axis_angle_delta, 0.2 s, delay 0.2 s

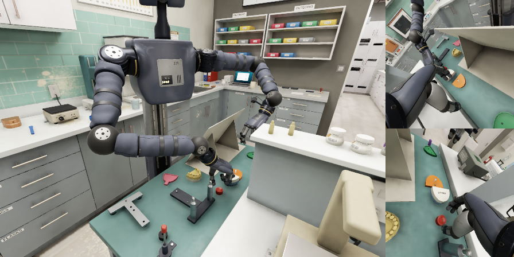R 420 61 58, -1 0 -100, 32 95 0, 39, tips 14 20 124, 23 73 125, 6 73 126, -10 40 66, -21 39 59. L 360 298 171, 0 0 -100, 7 100 0, 71, tips 15 -4 125, 24 -89 126, 6 -89 126, -10 -40 66, -21 -39 59. Base. Camera 867 -377 566, -77 51 -39, 55 84 1

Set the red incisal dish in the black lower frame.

right position: 0.0 0.0 -2.0; rotation: 0.53 -0.82 -0.23 0.2; gripper: 3.9; thumb: 0.0 0.0 0.0; ring: 0.0 0.0 0.0; little: 0.0 0.0 0.0
left position: 0.0 0.3 0.0; rotation: 0.69 0.65 -0.32 0.2; gripper: 7.0; thumb: 0.0 0.0 0.0; index: 0.0 0.0 0.0; middle: 0.0 0.0 0.0; ring: 0.0 0.0 0.0; little: 0.0 0.0 0.0
